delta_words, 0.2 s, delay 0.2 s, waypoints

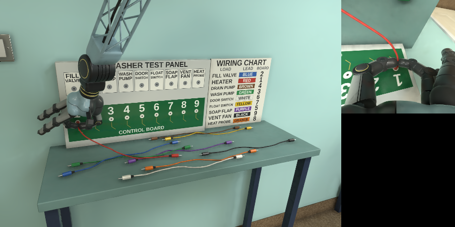R -328 350 791, -42 84 34, -86 -24 -46, 0, tips 0 -13 157, 30 113 166, 0 8 160, -30 117 164. Camera 450, 1 34 94, 100 -3 0

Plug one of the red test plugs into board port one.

R up 1 near 2 tipaway 0 open 18t500489501i500510492m500512500r500507493
